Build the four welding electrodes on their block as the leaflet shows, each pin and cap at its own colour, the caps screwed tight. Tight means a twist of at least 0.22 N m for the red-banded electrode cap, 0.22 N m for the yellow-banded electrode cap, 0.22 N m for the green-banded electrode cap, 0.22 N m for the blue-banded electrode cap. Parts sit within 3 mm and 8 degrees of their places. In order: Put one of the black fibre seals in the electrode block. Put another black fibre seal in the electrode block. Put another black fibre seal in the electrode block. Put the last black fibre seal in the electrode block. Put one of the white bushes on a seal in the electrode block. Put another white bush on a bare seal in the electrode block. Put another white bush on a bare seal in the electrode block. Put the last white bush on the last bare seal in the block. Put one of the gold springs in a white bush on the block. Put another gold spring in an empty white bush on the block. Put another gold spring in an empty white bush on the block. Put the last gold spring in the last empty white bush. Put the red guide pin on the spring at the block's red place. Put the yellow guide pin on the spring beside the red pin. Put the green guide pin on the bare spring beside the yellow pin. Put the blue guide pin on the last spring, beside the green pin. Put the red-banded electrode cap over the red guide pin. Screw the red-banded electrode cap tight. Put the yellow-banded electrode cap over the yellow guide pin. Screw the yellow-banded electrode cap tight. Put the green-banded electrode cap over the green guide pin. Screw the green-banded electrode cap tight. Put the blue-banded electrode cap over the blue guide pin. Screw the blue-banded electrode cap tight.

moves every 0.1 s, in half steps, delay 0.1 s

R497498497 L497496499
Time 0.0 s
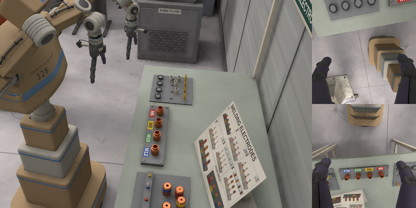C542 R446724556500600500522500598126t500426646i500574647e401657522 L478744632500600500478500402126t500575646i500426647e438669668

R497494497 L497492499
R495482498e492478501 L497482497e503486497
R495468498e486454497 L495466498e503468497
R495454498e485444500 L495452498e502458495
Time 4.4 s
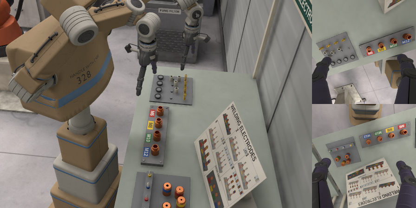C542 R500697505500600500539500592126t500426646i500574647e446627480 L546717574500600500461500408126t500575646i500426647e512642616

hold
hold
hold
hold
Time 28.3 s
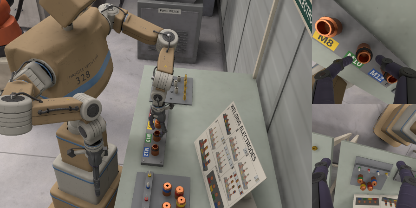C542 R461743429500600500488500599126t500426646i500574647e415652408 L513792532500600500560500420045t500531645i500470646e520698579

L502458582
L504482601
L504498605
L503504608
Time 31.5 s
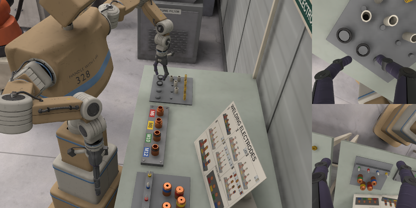C542 R461743430500600500488500599126t500426646i500574647e416652408 L518793643500600500560500420048t500532646i500468647e485686667

L496514500
L496532500
L496540502
L496540502
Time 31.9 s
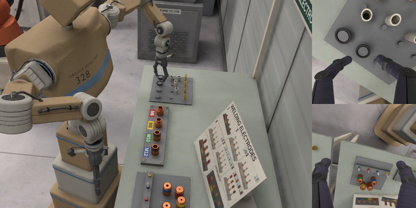C542 R461743430500600500488500599126t500426646i500574647e416653408 L518795643500600500560500420048t500532646i500468647e487687666

L496532500
L497522499t500494500i500506500
L497512499
L497504499
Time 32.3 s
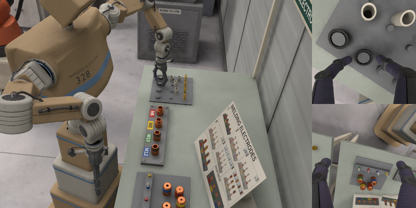C542 R461743430500600500488500599126t500426646i500574647e415653408 L517804643499600500560500420046t500531646i500469647e491690664

Lt500494500i500506500
Lt500492498i500511497
Lt500483494i500524491
Lt500479491i500532486
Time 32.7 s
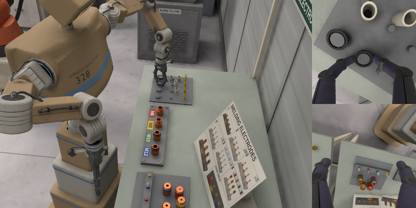C542 R461743430500600500488500599126t500426646i500574647e415652408 L517805643500600500560500420033t500524646i500475647e492690663

Lt500482493i500527489
Lt500483494i500526490
Lt500484495
Li500525491
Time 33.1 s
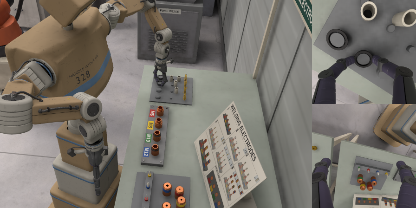C542 R461743430500600500488500599126t500426646i500574647e415653408 L517805643500600500560500420031t500523645i500476646e492690663

L497494499t500485495
L497478499i500524492
L497460493t500485495i500523492
L497448462
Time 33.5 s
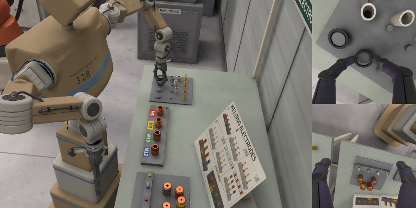C542 R461743430500600500488500599126t500426646i500574647e416653408 L517802643500600500560500420031t500523646i500476646e491689664

L495448428t500486495i500522492
L497462406
L498476394e562506456
L496486395
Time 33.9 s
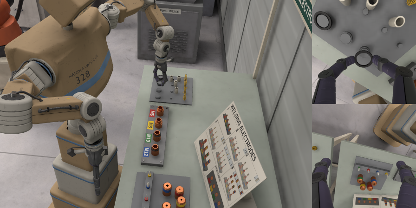C542 R461743430500600500488500599126t500426646i500574647e416652408 L517794630500600500560500420031t500523646i500476646e493688663

L495486393
L494486394
L494484394
L494486396
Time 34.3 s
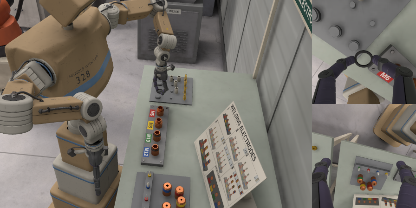C542 R461743430500600500488500599126t500426646i500574647e416652408 L517791607500600500560500420031t500523646i500476646e507690650

L494486394e560504400
L494488396
L497490397
L495494393
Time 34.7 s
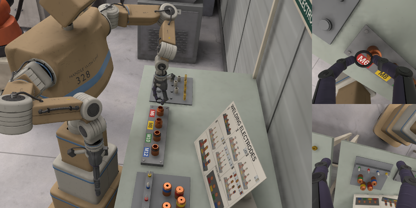C542 R461743430500600500488500599126t500426646i500574647e415652408 L516789581500600500560500420031t500523646i500476646e520692630

L495496398
L495498413
L496502430
L496508454
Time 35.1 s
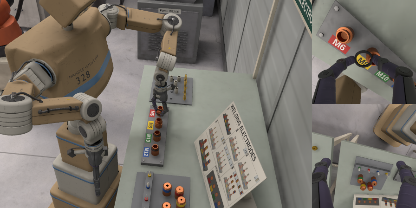C542 R461743430500600500488500599126t500426646i500574647e415652408 L516789562500600500560501420031t500523646i500476646e524694608

L497512473
L499510487
L498506496
hold
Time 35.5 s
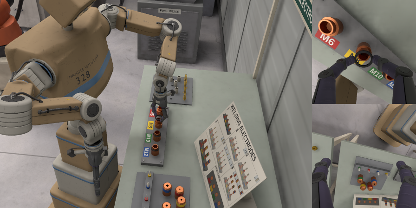C542 R461743430500600500488500599126t500426646i500574647e415652408 L516791554500600500560500420031t500523646i500476646e524696600

hold
hold
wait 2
L501498506
hold
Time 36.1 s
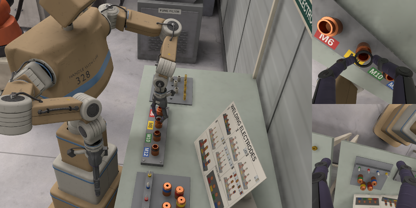C542 R461743430500600500488500599126t500426646i500574647e415652408 L516791554500600500560500420031t500523646i500476646e524696600

hold
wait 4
L496500502
L498504501
L498506501
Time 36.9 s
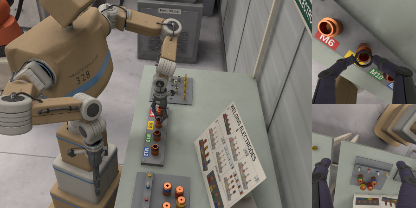C542 R461743430500600500488500599126t500426646i500574647e415652408 L516792555500600500560500420031t500523646i500476646e524697601

L498506501
L498504501
L498504501
L499502503
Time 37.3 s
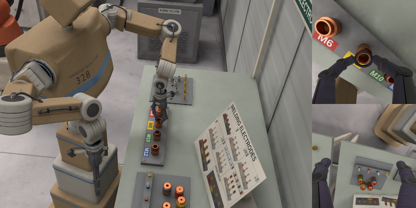C542 R461743430500600500488500599126t500426646i500574647e415652408 L516794554500600500560500420031t500523646i500476646e524698600

L499502503
L499504503
L499504503
L497504503
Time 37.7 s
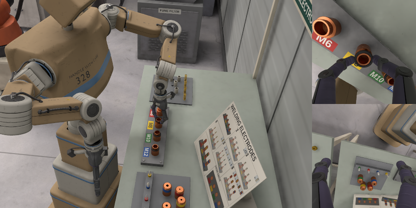C542 R461743430500600500488500599126t500426646i500574647e415652408 L516795554500600500560500420031t500523646i500476646e524698600

L496504502
L498504501
hold
L499498503
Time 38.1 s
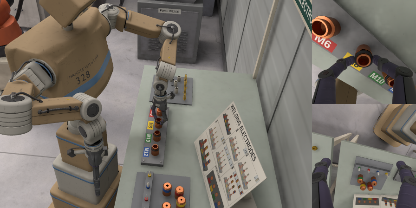C542 R461743430500600500488500599126t500426646i500574647e415652408 L516796554500600500560500420031t500523646i500476646e523699600

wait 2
Lt500493498i500512497
Lt500499500i500501500
Lt500502500i500498500
Lt500504500i500496500
Lt500506500i500494500
Lt500506500
Lt500504500i500497500
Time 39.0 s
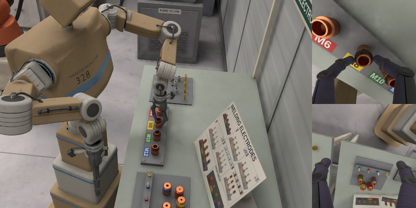C542 R461743430500600500488500599126t500426646i500574647e415652408 L516796554500600500560500420039t500528646i500472647e523699600

hold
L499486503
L499466503
L498452520t500501500i500499500
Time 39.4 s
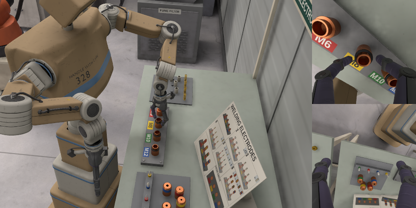C542 R461743430500600500488500599126t500426646i500574647e415652408 L516795554500600500560500420046t500532646i500469647e524699600

L500448555
L501460584e500464576
L502484601
L503500610
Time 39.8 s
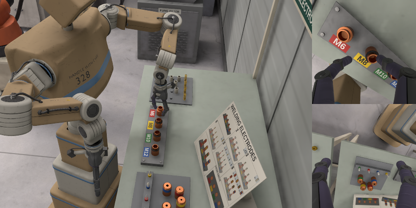C542 R461743429500600500488500599126t500426646i500574647e415652408 L516786562500600499560499420047t500532646i500469647e524692611

L502506612
L502506612
L502506612
L502504610
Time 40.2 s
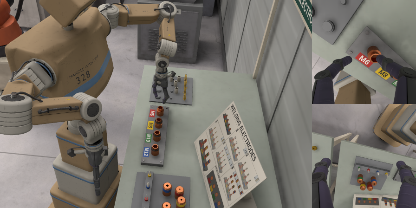C542 R461743430500600500488500599126t500426646i500574647e415652408 L517786588500600499560500420047t500532646i500468647e517690635

L502504610
L503504608
L502506610
L502506610
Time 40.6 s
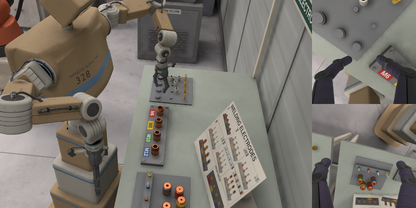C542 R461743430500600500488500599126t500426646i500574647e415652408 L518788609500600499560500420047t500532646i500468647e503688655

L501504608502500499500
L502504610
L503504608
L503504599
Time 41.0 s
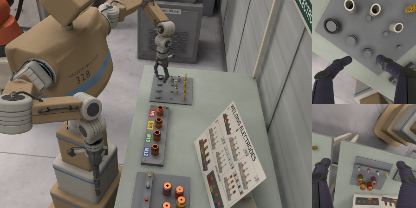C542 R461743430500600500488500599126t500426646i500574647e415652408 L518790636500600500561500420047t500532646i500468647e488686666

L501504582
L500504561
L498506542
L499506524
